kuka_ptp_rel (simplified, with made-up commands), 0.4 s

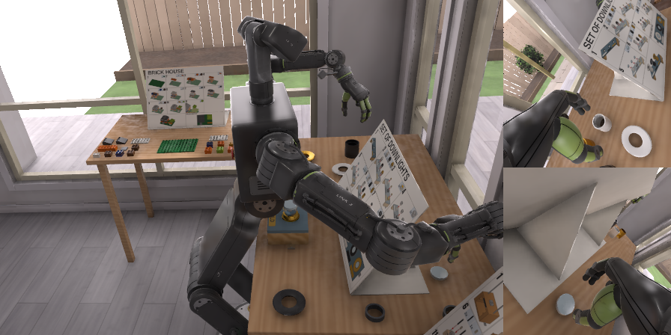R joints 70 53 -79 78 120 -75 -86, 470 -248 919, -1 5 -100, -21 98 5, 53, tips 15 13 125, 24 81 126, 6 81 126, -10 40 66, -21 39 60. L joints 102 92 -95 117 109 -63 -28, 380 342 1060, 0 0 -100, -64 77 0, 65, tips 15 -6 124, 23 -87 125, 7 -87 125, -10 -40 65, -22 -39 59. Torso joints 464. Base. Camera -35 -1083 1752, 1 85 -52, 99 -6 -8

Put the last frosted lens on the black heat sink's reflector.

R: PTP_REL {A1 -3.88, A2 -2.31, A3 -1.17, A4 -4.20, A5 -0.51, A6 2.85, A7 -4.98}
R: GRIP(53.1)
L: GRIP(66.1)
